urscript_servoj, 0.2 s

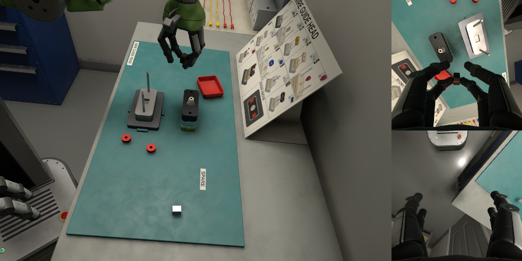R joints -33 19 58 32 126 141 69, 522 93 191, 0 0 -100, 0 100 0, 126, tips 18 -74 147, 18 74 147, -18 74 147, -18 -74 147. L joints 57 -1 67 51 109 161 79, 326 583 190, 0 -1 -100, -88 -47 0, 26, tips 18 21 147, 18 -21 147, -18 -13 148, -18 14 148. Torso joints 822. Base. Camera 774 241 580, -46 45 -77, 60 80 11
servoj([-0.5785, 0.3282, 1.0163, 0.5623, 2.1916, 2.4549, 1.1990]) # right
rq_move(0) # right
set_thumb([0.018, -0.074, 0.147]) # right
set_index([0.018, 0.074, 0.147]) # right
set_middle([-0.018, 0.074, 0.147]) # right
set_ring([-0.018, -0.074, 0.147]) # right
servoj([1.0035, -0.0120, 1.1684, 0.8900, 1.8943, 2.8122, 1.3752]) # left
rq_move(202) # left
set_thumb([0.018, 0.021, 0.147]) # left
set_index([0.018, -0.021, 0.147]) # left
set_middle([-0.018, -0.013, 0.148]) # left
set_ring([-0.018, 0.014, 0.148]) # left
set_torso([0.822])
set_base([0.000, 0.000, 0.0000])

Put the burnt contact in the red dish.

servoj([-0.5801, 0.3303, 1.0147, 0.5615, 2.1910, 2.4547, 1.2007]) # right
servoj([1.0196, 0.0386, 1.1016, 0.8916, 1.9334, 2.7707, 1.3539]) # left
set_middle([-0.018, -0.008, 0.146]) # left
set_ring([-0.018, 0.008, 0.146]) # left
